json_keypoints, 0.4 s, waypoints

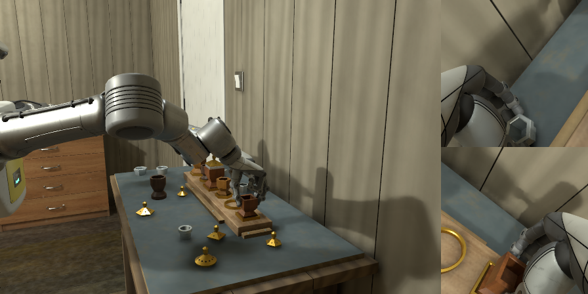R 751 -194 918, 0 -1 -100, 100 3 0, 40, tips 13 19 134, 26 76 135, 7 75 136, -11 46 60. L 860 91 869, 0 0 -100, -92 38 0, 35, tips 14 -23 134, 26 -75 135, 7 -74 135, -11 -44 66. Base. Camera 335 -1102 1295, 33 92 -21, 94 -34 -1
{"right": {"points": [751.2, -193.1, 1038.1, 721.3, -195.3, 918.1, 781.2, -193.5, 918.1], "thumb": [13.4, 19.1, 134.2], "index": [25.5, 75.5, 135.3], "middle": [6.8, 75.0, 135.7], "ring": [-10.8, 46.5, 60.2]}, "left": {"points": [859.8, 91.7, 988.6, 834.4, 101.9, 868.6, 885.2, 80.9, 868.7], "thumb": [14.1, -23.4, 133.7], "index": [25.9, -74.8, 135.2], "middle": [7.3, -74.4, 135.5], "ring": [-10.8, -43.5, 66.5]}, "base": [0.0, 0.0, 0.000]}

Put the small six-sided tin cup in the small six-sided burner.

{"right": {"points": [751.3, -194.1, 1039.3, 729.1, -195.0, 919.2, 774.3, -194.1, 919.4], "thumb": [13.4, 20.1, 134.1], "middle": [6.9, 74.6, 135.8], "ring": [-10.7, 45.7, 60.8]}, "left": {"points": [859.8, 91.7, 994.6, 841.0, 99.0, 874.6, 878.5, 83.8, 874.6], "thumb": [14.8, -33.2, 132.2], "index": [25.3, -71.6, 134.6], "middle": [7.0, -69.9, 134.1], "ring": [-10.8, -44.5, 62.1]}, "base": [0.0, 0.2, 0.000]}
